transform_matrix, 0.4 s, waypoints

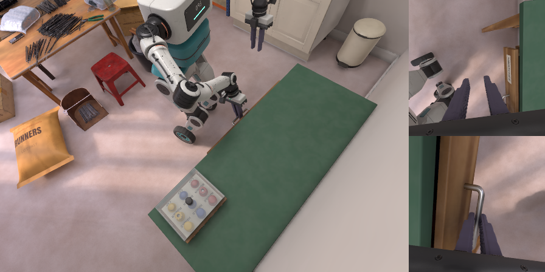R 443 -160 692, 32 -8 -95, -92 23 -33, 12. L 386 139 907, 10 -13 -99, 96 -25 13, 31. Base. Camera 664 -753 1702, -30 35 -89, 87 49 -10
right matrix: -0.246 -0.916 0.317 0.443 -0.969 0.232 -0.081 -0.160 0.001 -0.327 -0.945 0.692; gripper: 0.012
left matrix: 0.263 0.959 0.102 0.386 0.960 -0.249 -0.132 0.139 -0.101 0.133 -0.986 0.907; gripper: 0.031
base: 0.000 0.000 0.000

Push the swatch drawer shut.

right matrix: -0.255 -0.910 0.328 0.454 -0.967 0.239 -0.089 -0.163 0.002 -0.340 -0.940 0.692; gripper: 0.008
left matrix: 0.261 0.960 0.098 0.387 0.960 -0.247 -0.130 0.139 -0.100 0.128 -0.987 0.906
base: 0.001 0.000 0.000
